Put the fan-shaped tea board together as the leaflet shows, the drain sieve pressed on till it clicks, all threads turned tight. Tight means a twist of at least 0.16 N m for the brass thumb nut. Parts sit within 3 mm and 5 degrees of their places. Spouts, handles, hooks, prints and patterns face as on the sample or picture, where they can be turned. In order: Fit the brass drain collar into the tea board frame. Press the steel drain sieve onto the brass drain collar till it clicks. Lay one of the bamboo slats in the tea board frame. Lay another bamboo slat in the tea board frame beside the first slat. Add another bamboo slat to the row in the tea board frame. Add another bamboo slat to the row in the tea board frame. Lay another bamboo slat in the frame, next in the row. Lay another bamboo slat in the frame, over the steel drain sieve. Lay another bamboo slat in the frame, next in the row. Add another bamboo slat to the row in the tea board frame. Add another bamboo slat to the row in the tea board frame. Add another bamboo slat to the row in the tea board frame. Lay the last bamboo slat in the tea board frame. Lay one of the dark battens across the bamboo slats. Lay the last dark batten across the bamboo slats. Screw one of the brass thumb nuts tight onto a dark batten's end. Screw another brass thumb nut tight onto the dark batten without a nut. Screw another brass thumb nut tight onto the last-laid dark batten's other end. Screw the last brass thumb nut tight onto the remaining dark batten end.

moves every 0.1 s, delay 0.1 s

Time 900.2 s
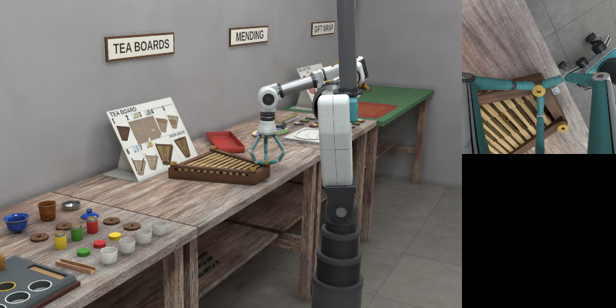C515 R536658798500600500498500400017t500485666i514503666m488510666e621558807

R499498498500525500500
R499498498500522500500
R500498499500517500500
R501498499500513500500
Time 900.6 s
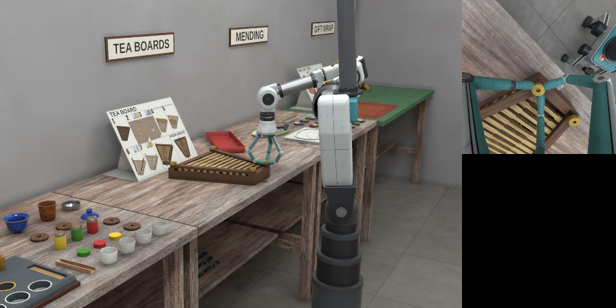C515 R536658797500600500470500405018t500483666i512508666m490511666e620558807

R500498499500510500500
R500498500500509500500t500511495i488501494m503482493
R499498500500509500500
R499498500500513500500
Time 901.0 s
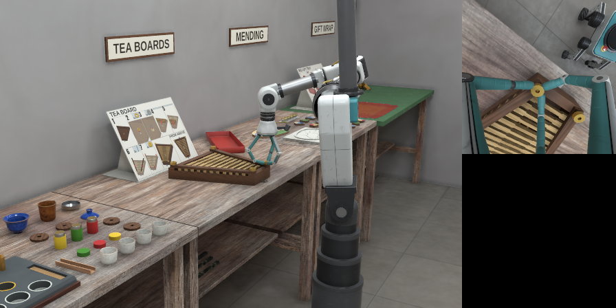C515 R537658797500600500459500409017t500483666i511507666m490512666e621558807

R499498500500518500500t500510495i490502495m503483494
R499498501500516500500
R499498501500511500500
hold
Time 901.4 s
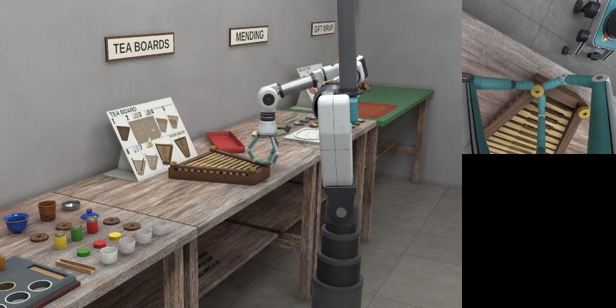C515 R537658797500600500447500416017t500484666i511506666m491512666e620558807

hold
hold
R499497501500493500500t500508496i493500496m504488495e502503500
R499497502500487500500t500504498i496502498m502494498
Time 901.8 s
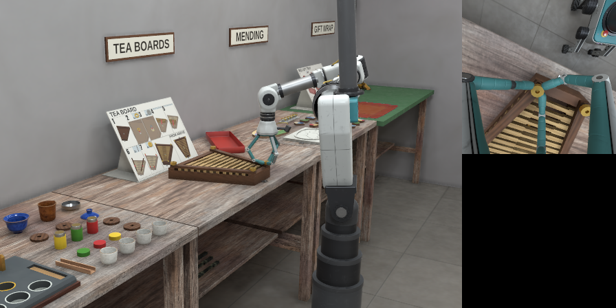C515 R537658797500600500443501418016t500484666i511506666m491513666e620557807

R499497502500487500500t500499500i499500500m499500500
R499497501i500501500
Rt500498500i501501500m498500500
Rt500498500i501501499m497500500
